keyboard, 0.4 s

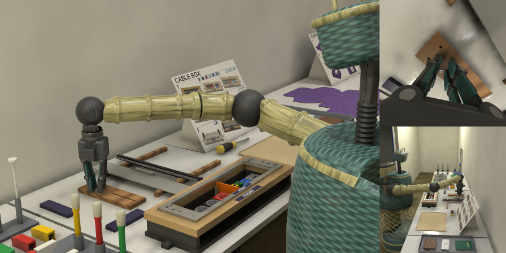R -296 666 1539, 1 100 0, 99 -1 -14, 18. Base. Camera 698, -1 30 95, 100 2 0

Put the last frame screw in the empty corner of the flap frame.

> f1 x18
